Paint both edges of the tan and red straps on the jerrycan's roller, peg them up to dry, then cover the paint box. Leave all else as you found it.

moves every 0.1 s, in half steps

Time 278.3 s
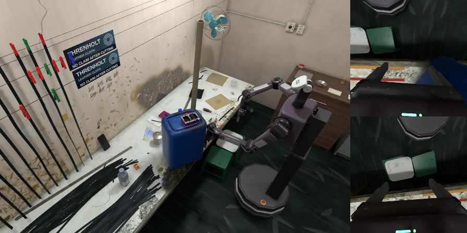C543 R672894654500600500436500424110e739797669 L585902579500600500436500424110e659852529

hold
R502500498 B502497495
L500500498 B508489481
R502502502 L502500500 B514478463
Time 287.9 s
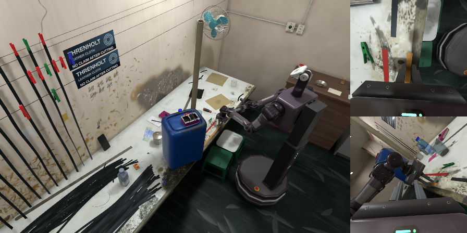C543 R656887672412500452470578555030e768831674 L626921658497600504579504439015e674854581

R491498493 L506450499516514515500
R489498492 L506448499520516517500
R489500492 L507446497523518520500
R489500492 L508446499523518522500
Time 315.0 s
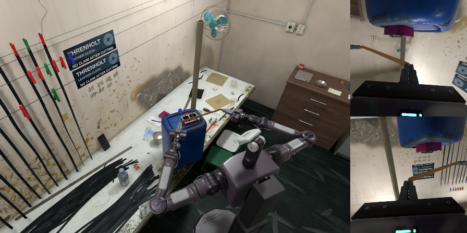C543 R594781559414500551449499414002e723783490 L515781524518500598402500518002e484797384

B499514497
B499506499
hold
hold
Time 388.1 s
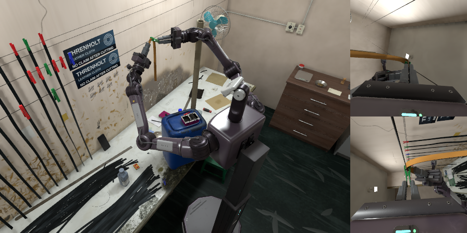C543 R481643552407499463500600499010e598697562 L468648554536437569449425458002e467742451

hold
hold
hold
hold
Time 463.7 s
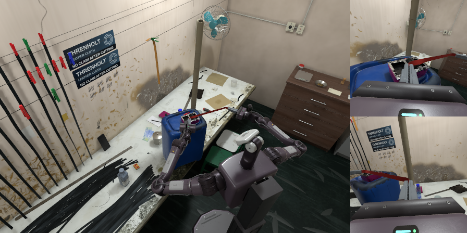C543 R615801588414501551551507586002e717806488 L535796552517516597599495484002e485816424

R544502519 L534502515475498488500
R536502514 L526502512483496493500
R527500510 L519502509490496497500
R519500507 L510506503494498497500
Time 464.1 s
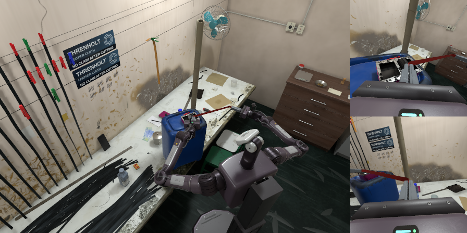C543 R622802591414501551551507586002e718805487 L542796555517528595598487486002e488814437

R506500501 L496506497
R495500495 L483504491
R483498489 L472504486504498503500
R474498484 L466506483509498505500
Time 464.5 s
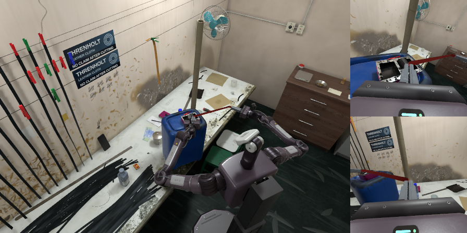C543 R621802591414501551551507586002e718805488 L541796555518527595598488485002e488814435

R470498483 L461506480517500509500
R467498481 L457502475525500510500
R457498475 L448500472525500510500
R451496474 L442500469519498509500
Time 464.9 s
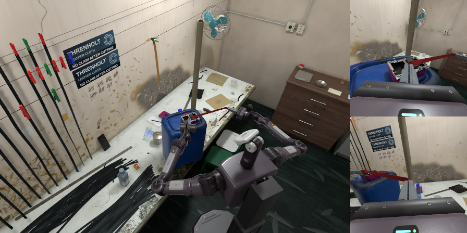C543 R612801587414501551551507586002e716806489 L533797550517513598598497483002e484816421

R449494474 L440500469513498506500
R449492474500500498500 L440500469508498501500
R450490472501500496500 L438500470504498499500
R448492472501502496500 L438502470505498497500
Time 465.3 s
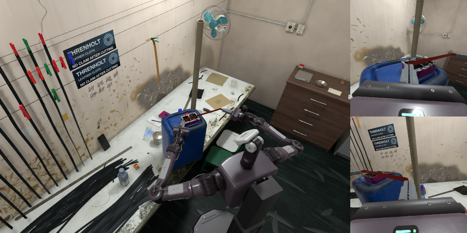C543 R600800581414502550550506586002e713810492 L521797544517507598599500483002e481812408

R450492472503502496500 L438504470
R450492472 L438504470501498496500
R450492472500502498500 L440504471501498496500
R449494474501502496500 L440504471503498496500
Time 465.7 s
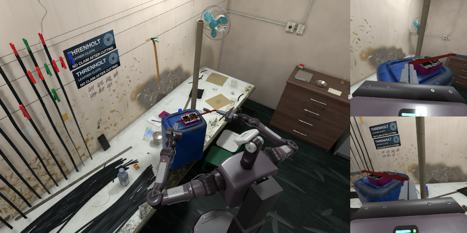C543 R588798576414503551551504586002e707815497 L508797539517505598599498483002e480805397

R449496474 L440504469
R450498472502500498500 L440506469500498498500
R450496472502502498500 L440506471501498496500
R451496474501502496500 L440506471
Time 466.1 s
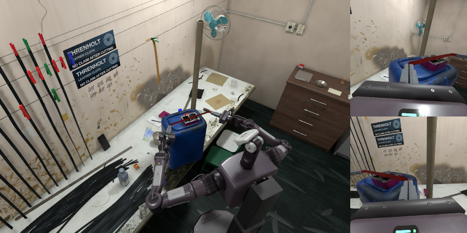C543 R576797570414504551551502586002e699820502 L496798533517504598598496483002e480797389

R455498477 L443506473502498498500
R461498480500502498500 L451504474503500496500
R472488484500502498500 L463494480
R485478490 L476482486
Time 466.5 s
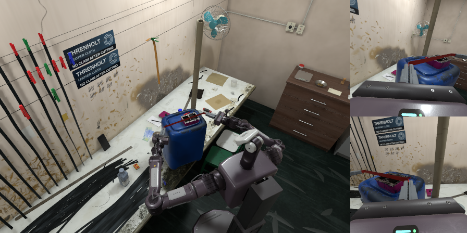C543 R566796565414506551551501586002e691823506 L486799529518502598598495482002e480791384

R497484495 L487484492
hold
hold
hold
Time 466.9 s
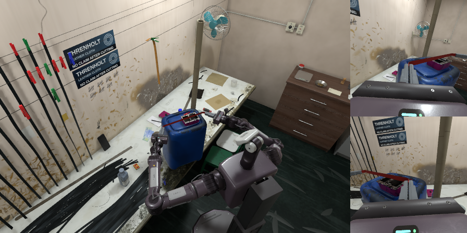C543 R565794565414506551551501586002e690823508 L485797528518502598598495482002e480789384

hold
L497500495
hold
hold
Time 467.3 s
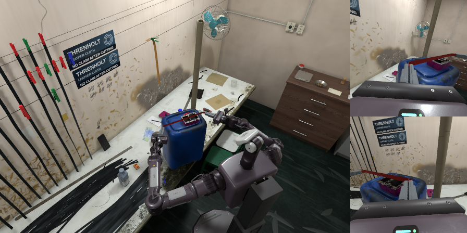C543 R565794565414506551551501586002e690823508 L485797528518502598598495482002e480789384

hold
hold
hold
R505484491493494509500 L499500496501502496500
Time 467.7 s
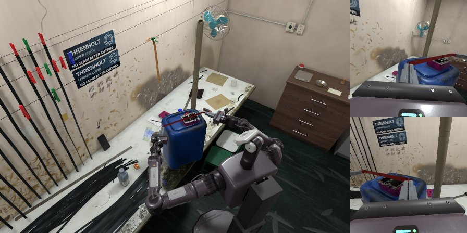C543 R565794565414506551551501586002e690823508 L485797528518502598598495482002e480789384

R503468478485486520500 L503498494500506490500
R503448464475476533500 L507498491499510480500
R503430452465466541500 L512498488494514471500
R500420443459460540500e482514499 L517500484488520460500
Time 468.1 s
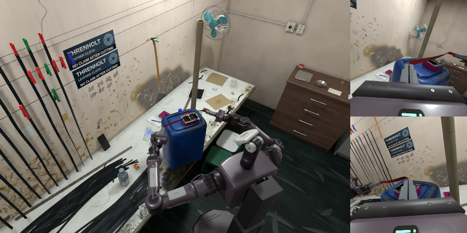C543 R565782558406494535532526591002e690824507 L486796527525501597595480476002e480789384

R497416443454458536500e468514509 L521502483483524453500
R492426448458464526500 L525506482481524453500
R488440458467472515500 L525504484482522457500
R491456468476480511500 L522502487487518468500
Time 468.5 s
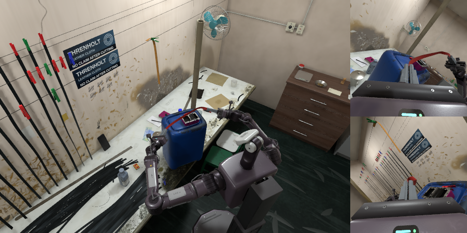C543 R563766547403482513500557582002e683825510 L491797524542502591577446466002e480790384

R495472479483488506500 L516500490491512478500
R498488490491494503500 L509502493496506489500
hold
hold
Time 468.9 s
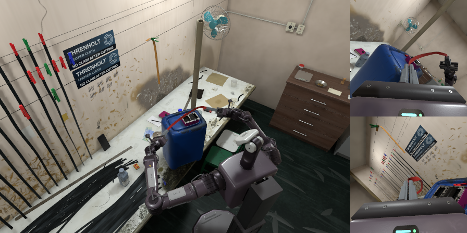C543 R561762544402480509494563577002e680825511 L493797522547501588568437464002e480791385

hold
L502500498
hold
hold
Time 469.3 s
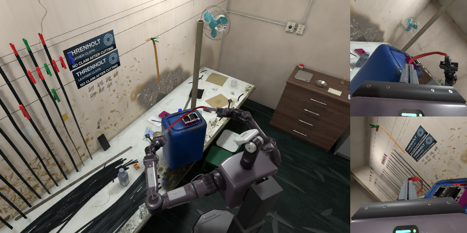C543 R561762545402480509494563577002e680825511 L493797523547501588569437464002e480791385

hold
hold
hold
hold
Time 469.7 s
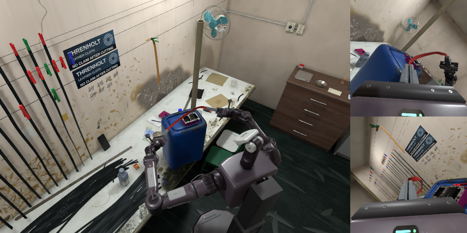C543 R561762545402480509494563577002e680825511 L493797523547501588569437464002e480791385

R494478475487490504500 L518502487497510491500
R485454453472482508500 L536502477495522481500
R477438436464474509500 L545502468494530471500
R475432427460468508500 L548502465491536464500
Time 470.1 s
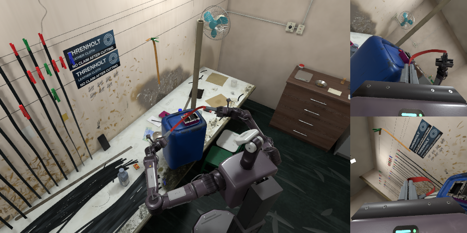C543 R558753536403476501482575563002e673825514 L499797518559497581554427458002e480792385

R475432427461466506500 L550502463490538460500
R476434432463466506500 L550502463488538460500
R478434432463468504500 L552500463488536460500
R480436432463468503500 L552498461486536457500
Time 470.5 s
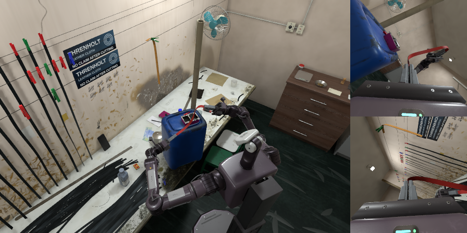C543 R552738521406469484466588532002e659821520 L510797511577483562516412455002e481800387

R480438434465468505500 L555500458487536455500
R481438438467468505500 L558500454486534457500
R481438438469468507500 L564500451486534457500
R483440439471468508500 L568500450486532457500
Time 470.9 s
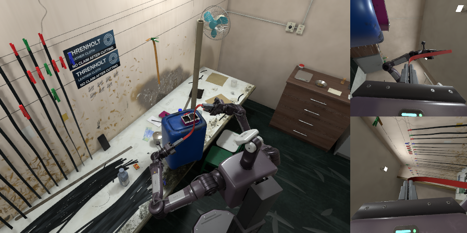C543 R547724507413460471459591499002e644817521 L522797501581462544475409467002e485812387

R487450450477474507500e435492490 L559500456487526464500
R492464462485482506500 L546500464492518472500
R497480479491490505500 L527502480496510485500
hold
